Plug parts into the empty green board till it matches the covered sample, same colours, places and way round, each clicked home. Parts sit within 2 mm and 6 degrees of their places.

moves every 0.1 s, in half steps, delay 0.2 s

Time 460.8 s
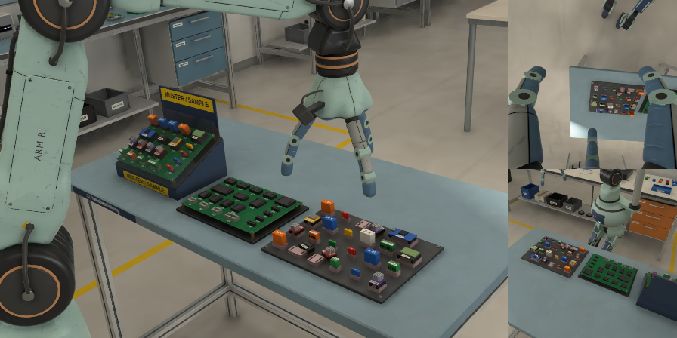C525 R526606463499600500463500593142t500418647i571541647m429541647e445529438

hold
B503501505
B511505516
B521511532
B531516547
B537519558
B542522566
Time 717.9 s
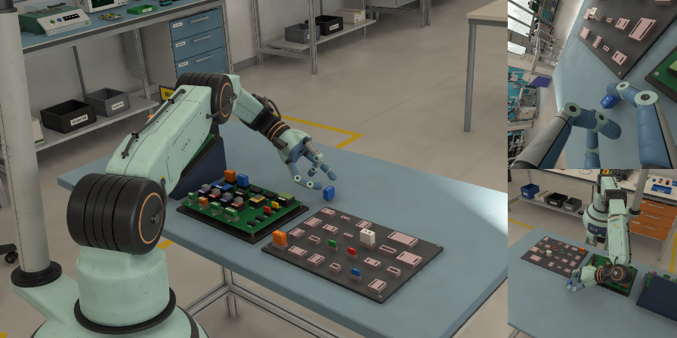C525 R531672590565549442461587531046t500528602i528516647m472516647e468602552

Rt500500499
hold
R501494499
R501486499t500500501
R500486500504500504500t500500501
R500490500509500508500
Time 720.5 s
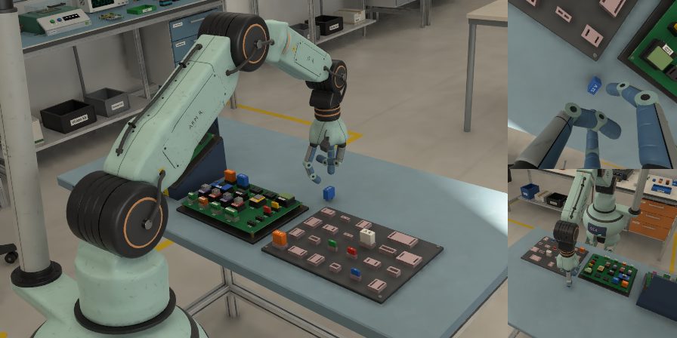C525 R533672590499600499424500565046t500529602i528516647m472516647e488570528

hold
hold
Rt500489518i495497500m505497500
Rt500455540i505503500m495503500
Rt500431539i516509500m484510500
Rt500433522i527516500m476514500
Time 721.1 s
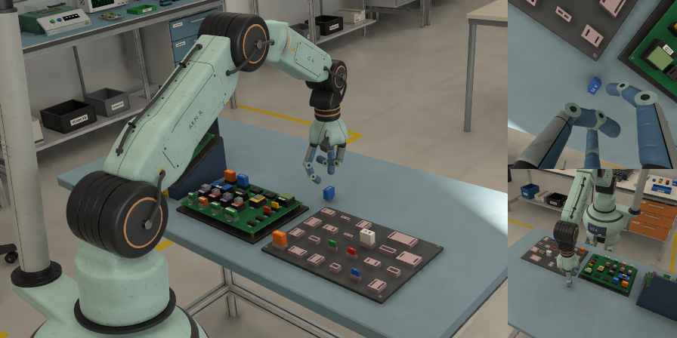C525 R533672590499600499424500565039t500522615i526515647m474515647e488570528

Rt500444507i530518500m470518500
Rt500458501i527516500m473516500
hold
Rt500488499i510505499m490505499
Rt500494499i505502499m494503499
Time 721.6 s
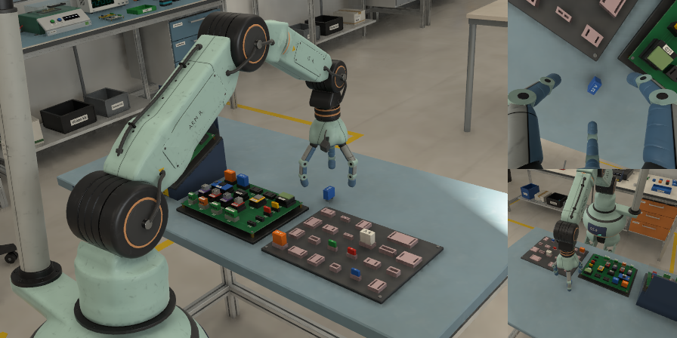C525 R533672590499600499424500565131t500427648i564537648m437537648e488570528

hold
Rt500496499i501501500
Rt500505500i495497500m505497500
R500494500500508500500t500513500i489494500m511494500
R500490500500520500500m510494500
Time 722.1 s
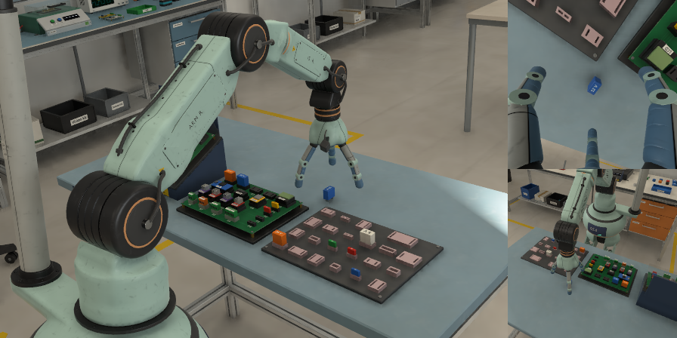C525 R533672590499600499424500565142t500417647i571541647m429541647e488570528

R500492500500538500500t500509499i491495499m509495499
R499498499500554500500t500506500i490495500m510494500
R499500499500568500500t500505500i490494500m510494500
R499500501500576500500t500506500i490494500m511494500
R499500501500580500500t500507500i490494500m510494500
